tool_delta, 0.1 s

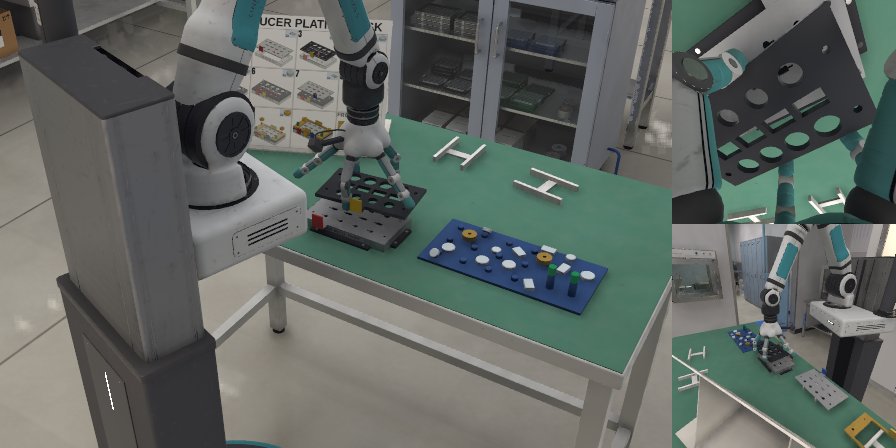R 40 847 1389, -1 100 1, 45 0 89, 116, tips 0 -61 149, 117 -38 124, 38 57 147, -38 57 147, -117 -38 125. Base. Camera 919, 0 56 83, 100 1 0

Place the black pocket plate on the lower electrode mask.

R519482509501500511484t500526496i500500500m494484500r506484500l500499500
